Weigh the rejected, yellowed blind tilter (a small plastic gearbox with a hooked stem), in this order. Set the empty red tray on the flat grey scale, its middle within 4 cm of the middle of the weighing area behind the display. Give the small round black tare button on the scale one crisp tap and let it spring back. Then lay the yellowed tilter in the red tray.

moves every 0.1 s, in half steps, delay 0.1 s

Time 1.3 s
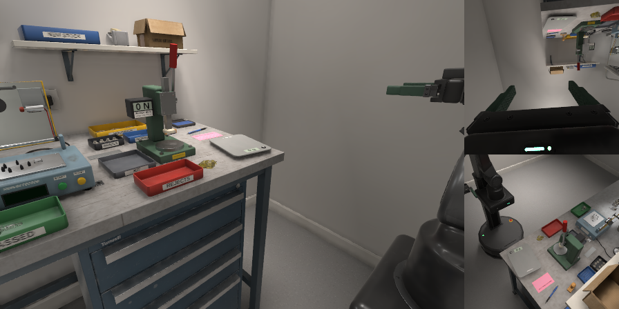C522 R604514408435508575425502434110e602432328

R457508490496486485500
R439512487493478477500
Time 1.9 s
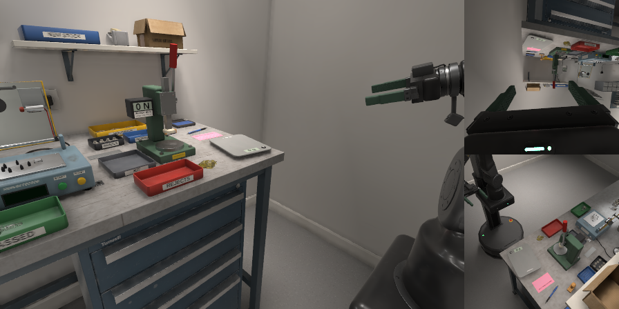C522 R584519403421532553450517415110e592430322

R411520476502454460500
R412520477504452462500
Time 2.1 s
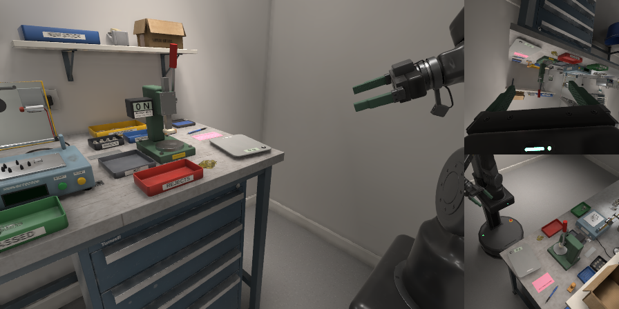C522 R571521400419548535474525407110e588430317

R416516479508452463500
R418516482511452465500
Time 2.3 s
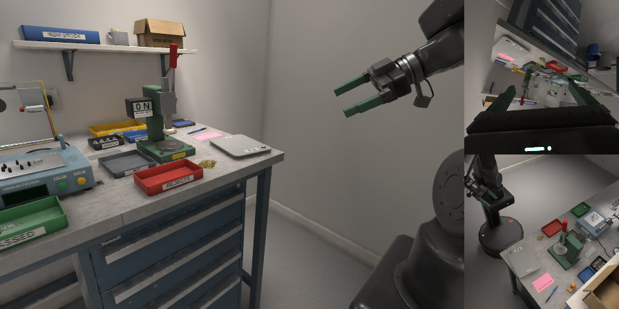C522 R564523399421556525490528405110e587430316

R418516482513452468500
R418518482515452468500
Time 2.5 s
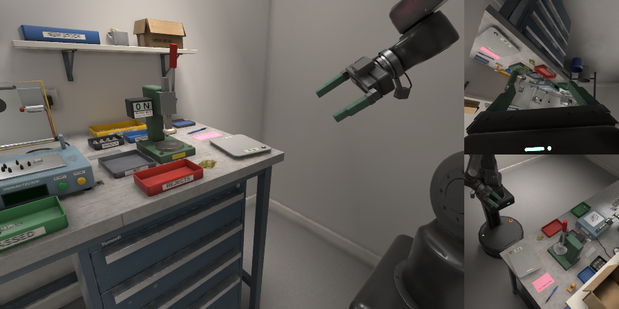C522 R553525396427567511517533407110e586430315

R416518481519452468500
R416516481521452471489
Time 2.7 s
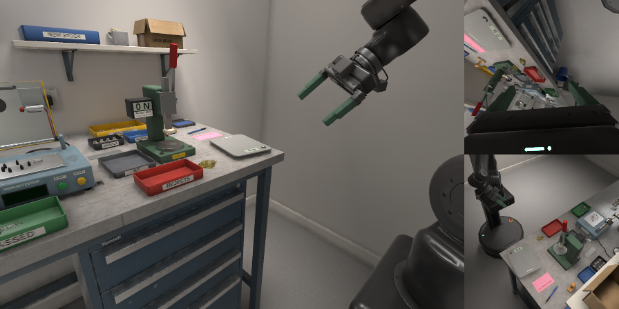C522 R546527395433574504533536413110e586430315

R414514483522452473500
R413514485526452476479
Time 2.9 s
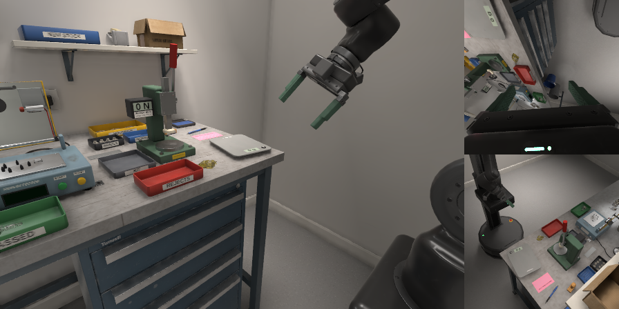C522 R536529393441581499553537424110e586430316

R411518485528452476500
R407518486530452478481
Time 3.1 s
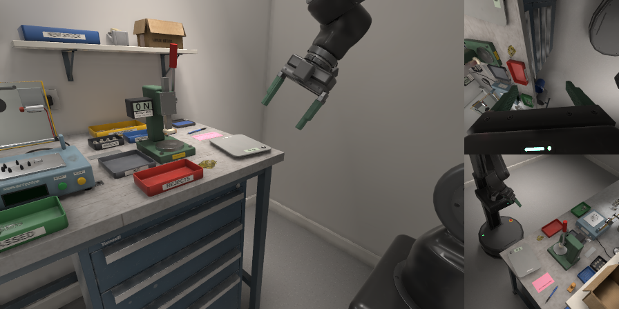C522 R526531391450586497570538440089e584430318

R403518487530452478500
R401518487531454480489
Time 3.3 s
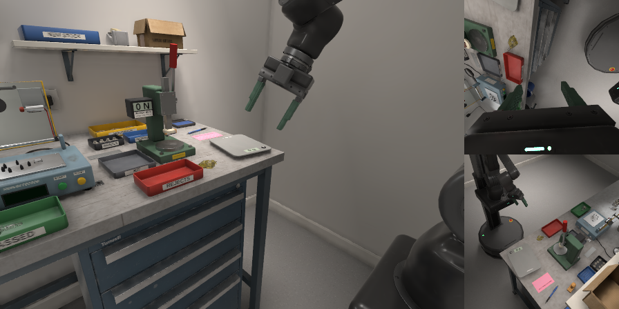C522 R513533390460592499586537463080e578430323

R399520489533454483500
R397524489535454485489
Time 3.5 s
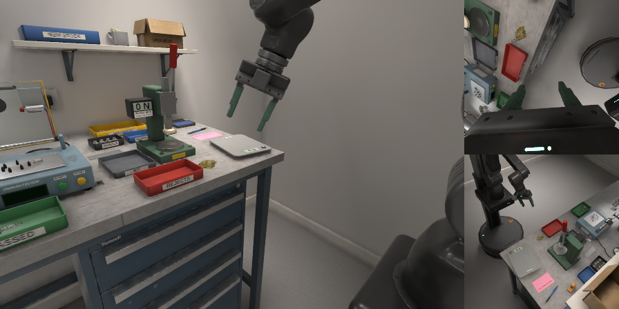C522 R504535389465594503591534479069e575431324

R392528490536454487500
R390530490536456489490
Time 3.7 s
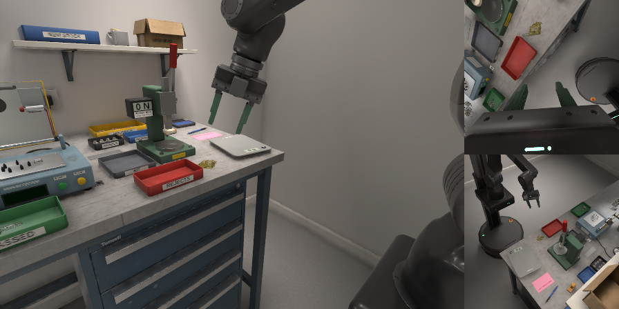C522 R492538388470595510595530500057e568432326

R390532490534456491500
R392536490534458491493
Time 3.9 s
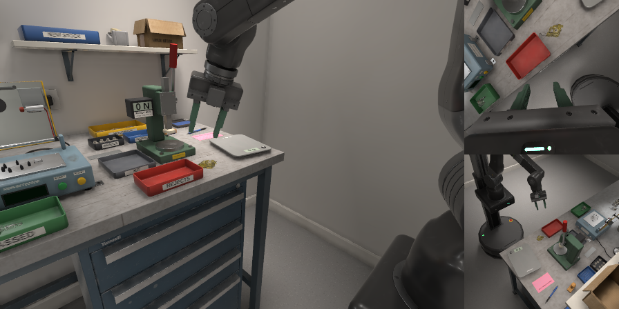C522 R480541386472594518595524520047e559434328

R396544492533460493500
R398550491531460495500
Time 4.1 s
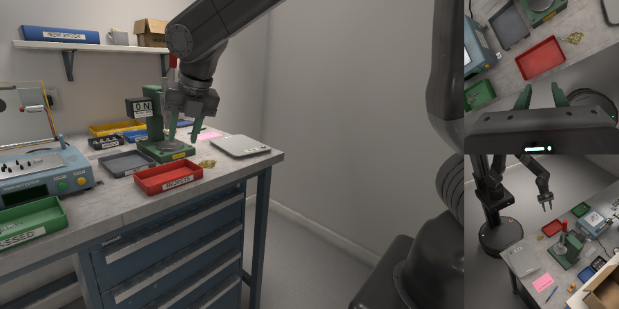C522 R464547385472592527589515542040e544439329

R412550493525464494500
R430548496521470495500
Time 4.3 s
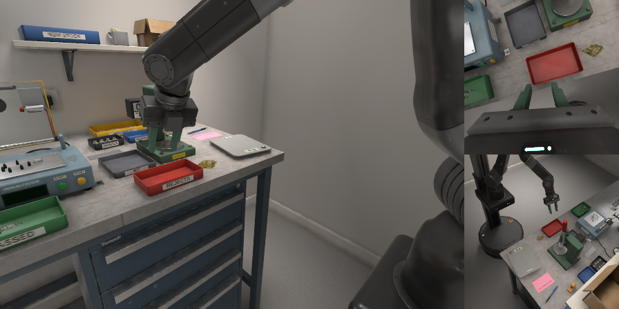C522 R456551384470590531584509553040e539442329

R452542499517476496500
R472530500510484498500
